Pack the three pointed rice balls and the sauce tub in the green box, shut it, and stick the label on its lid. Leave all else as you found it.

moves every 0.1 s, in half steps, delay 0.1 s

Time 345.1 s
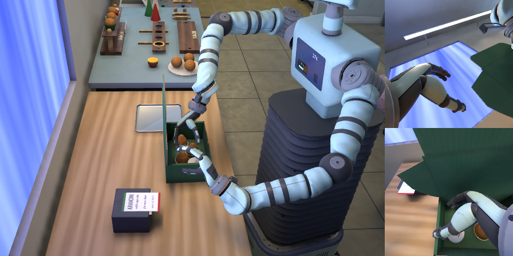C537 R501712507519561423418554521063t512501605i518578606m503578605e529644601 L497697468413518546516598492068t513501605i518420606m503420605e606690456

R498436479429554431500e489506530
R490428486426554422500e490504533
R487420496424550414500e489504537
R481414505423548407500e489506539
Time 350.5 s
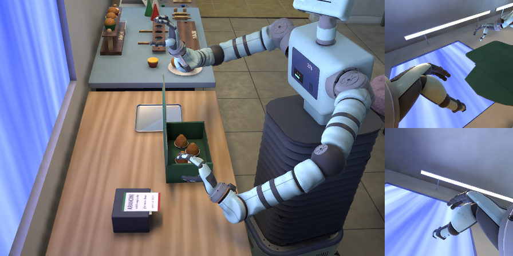C537 R472636557422469445525405517063t512501605i518578606m503578605e529696640 L497704468413517546515599492068t513501605i518420606m503420605e596677451

hold
hold
R522486504t500495500i500505500m500505500 L502468500t500504500i500496500m500496500
R544478506t500489499i500510499m500511500 L502444498t500509499i500491499m500490500
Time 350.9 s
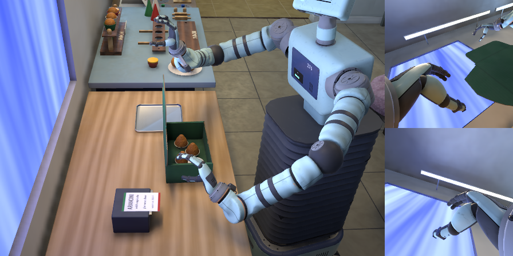C537 R472636557422469445525405517063t512501605i518578606m503578605e529696640 L497704468413517546515598492068t513501605i518420606m503420605e595675451

R565478501501504494500t501489498i500510498m500511500 L504458501i500491499
R573488490504510487500e508522489 L504482503
R550512478507514481500t500497499
R522538467508516475500
